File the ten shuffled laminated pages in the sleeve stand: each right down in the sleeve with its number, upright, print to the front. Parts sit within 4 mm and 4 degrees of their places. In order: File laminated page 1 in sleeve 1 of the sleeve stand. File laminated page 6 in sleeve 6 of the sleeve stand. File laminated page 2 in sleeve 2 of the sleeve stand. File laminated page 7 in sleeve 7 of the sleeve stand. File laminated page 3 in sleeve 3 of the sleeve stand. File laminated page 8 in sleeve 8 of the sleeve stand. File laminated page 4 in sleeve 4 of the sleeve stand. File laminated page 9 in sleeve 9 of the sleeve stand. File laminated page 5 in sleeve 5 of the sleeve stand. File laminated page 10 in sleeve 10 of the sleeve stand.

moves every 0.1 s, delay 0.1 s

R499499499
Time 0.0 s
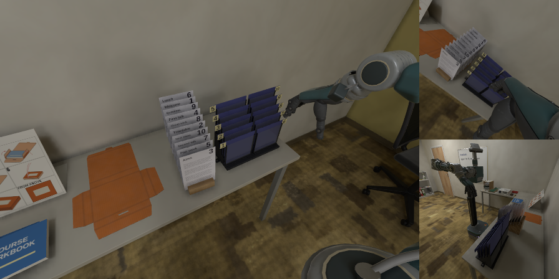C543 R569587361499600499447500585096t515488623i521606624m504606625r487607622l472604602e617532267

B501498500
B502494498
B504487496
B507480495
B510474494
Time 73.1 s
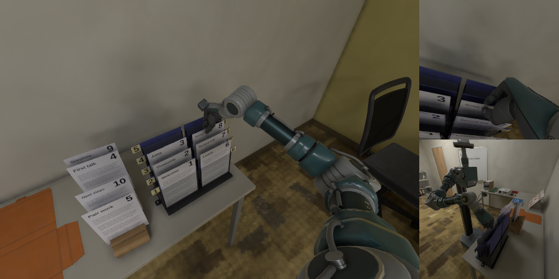C544 R498617390474597499465492593000t517535624i518555627m506544564r490543557l478542551e579592314

Rt499501500i499502500m500500506l501498505
R500498498i499500500m500499503r500500502l500500503
R500497498m500500502r500500502l500500502
R500491499m500501502r500500502l500500502
R499483499m500501502r500500502
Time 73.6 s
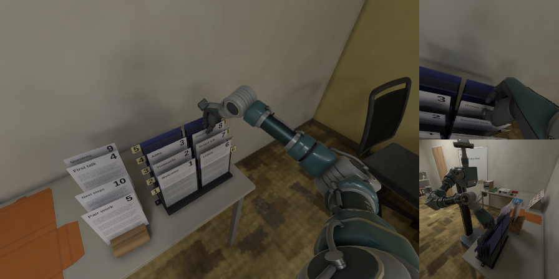C544 R498617390474597499465492593004t515533624i516561625m506543573r490541563l478540558e579592314

R492475496
R480468493r500499501
R464471490499499501500r500499501
R449482487
R441491484499499501500r500500501
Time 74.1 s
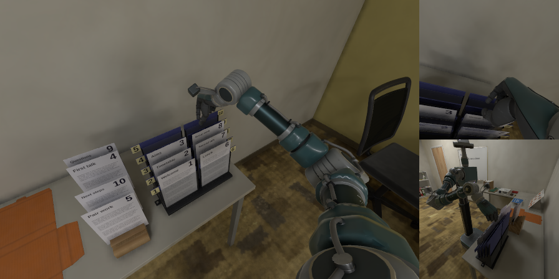C544 R490604388473596498465492593004t515533624i516561625m506544574r490541565l478539559e572590319

R439494481
R441495478499499501500
R442495476
R443495474500499501500
R444496472499499501500e457499504
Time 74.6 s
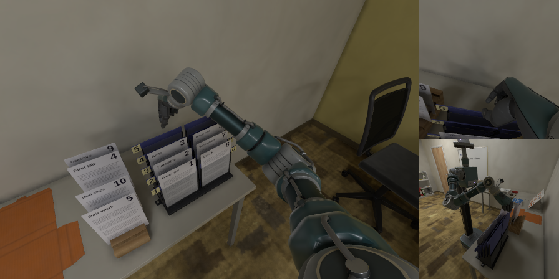C544 R458601378472596496464493593004t515533624i516561625m506544574r490540566l478539559e548594325

R445496469499499501500e458498502
R446495467499499501500
R448495466499499501500
R451495465
R457497466499500501500
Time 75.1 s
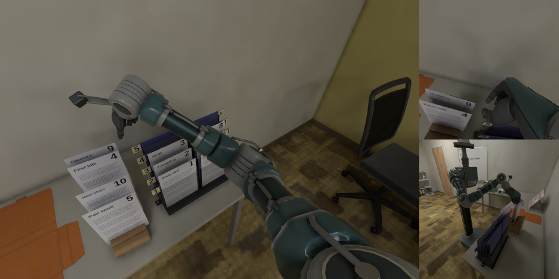C544 R426598359471595493462495592004t515533624i516561625m506544574r490540566l478539559e520593325

R463499469
R472504476500499501500
R480509483500499501500
R489510489
R496507495e499501499
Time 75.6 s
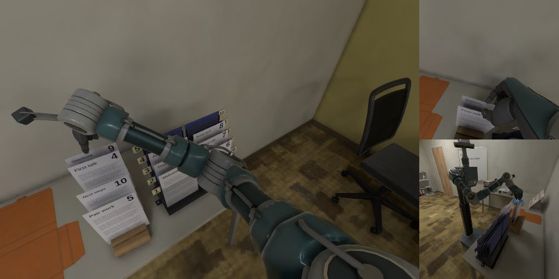C544 R411600347470595492461495592004t515533624i516561625m506544574r490540566l478539559e509594321

R499504498
hold
hold
R499500498
R499508498
